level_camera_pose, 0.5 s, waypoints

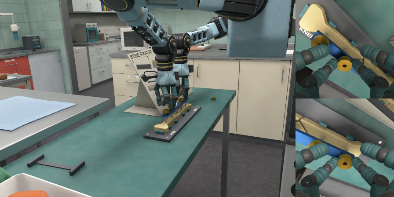R 126 299 1040, 0 100 0, -1 0 100, 37, tips 19 -26 111, 19 26 111, -19 17 133, -19 -17 133. L 54 299 903, 0 100 0, -26 0 97, 36, tips 19 26 110, 19 -26 110, -19 -17 133, -19 17 133. Base. Camera 1239, -2 29 96, 100 5 0
R531575510500600500499500600037t500500500i500500500m500500500r500500500 L514575476500600500474500597036t500500500i500500500m500500500r500500500 B500500500

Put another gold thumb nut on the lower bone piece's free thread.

R535575514500600500596500526037m500486496r500513495 L516575481500600500587500550036t500499500i500499500m500513496r500487495 B501500500
